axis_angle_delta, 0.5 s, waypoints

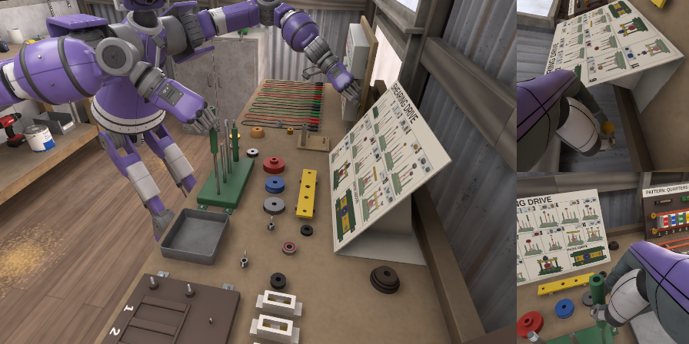R 522 -180 228, 7 57 -82, 99 -14 -1, 5, tips 15 32 124, 16 60 125, 6 45 62, -10 43 56. L 678 332 153, 63 34 -70, -56 82 -11, 7, tips 15 -31 124, 15 -61 125, 7 -45 63, -10 -43 56. Base. Camera 970 -607 529, -49 66 -58, 81 59 0

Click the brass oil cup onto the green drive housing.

right position: 0.1 0.0 -6.9; rotation: 0.09 0.99 -0.09 0.1; gripper: 0.0; thumb: 0.1 0.9 -0.3; index: 0.1 -1.0 -0.3; middle: 0.0 0.0 0.0; ring: 0.0 0.0 0.0
left gripper: 0.0; thumb: 0.1 -1.1 -0.3; index: 0.2 1.1 -0.3; middle: 0.0 0.0 0.0; ring: 0.0 0.0 0.0
base: 0.0 0.0 0.0
